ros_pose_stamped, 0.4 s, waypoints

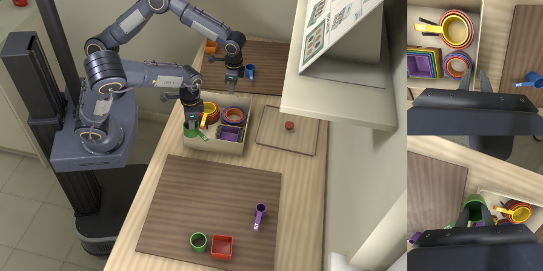R 395 -177 144, 0 -1 -100, -4 100 -1, 28. L 577 27 124, 1 0 -100, 31 95 0, 20. Base. Camera 350 -1082 1143, 6 65 -76, 100 -10 0
right_pose: {position: {x: 0.3951, y: -0.1767, z: 0.1441}, orientation: {x: -0.018, y: 1.000, z: -0.003, w: 0.001}}
right_gripper: {position: 0.0285}
left_pose: {position: {x: 0.5769, y: 0.0265, z: 0.1239}, orientation: {x: 0.155, y: 0.988, z: 0.001, w: 0.004}}
left_gripper: {position: 0.0203}
base: {forward: 0.0000, left: 0.0000, turn_left: 0.000}

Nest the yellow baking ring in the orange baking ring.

right_pose: {position: {x: 0.4196, y: -0.1240, z: 0.1447}, orientation: {x: 0.114, y: 0.993, z: -0.001, w: -0.001}}
right_gripper: {position: 0.0312}
left_pose: {position: {x: 0.5926, y: 0.1190, z: 0.1243}, orientation: {x: 0.150, y: 0.989, z: 0.001, w: 0.003}}
